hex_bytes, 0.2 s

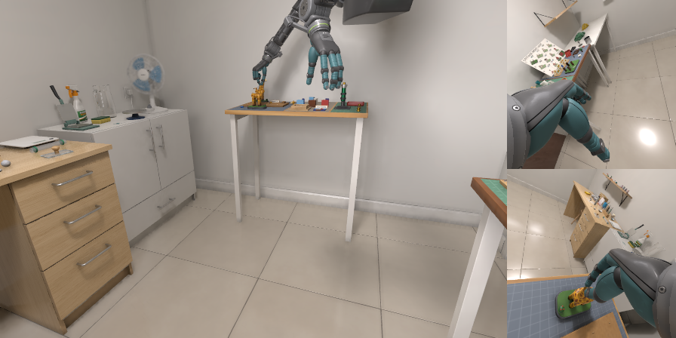R 40 89 1768, 0 100 0, -87 0 -49, 0, tips 15 38 125, 21 54 125, 6 43 74, -10 40 66. L 183 46 821, -7 100 4, -26 -6 96, 96, tips 15 12 123, 21 -106 124, 4 -106 125, -13 -107 122. Base. Camera 1063, -1 34 94, 100 3 0

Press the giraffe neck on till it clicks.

800800800800800800FF0800800800800800800800800800800800800800800800800800800000800800800800800800800800800800800800800800800
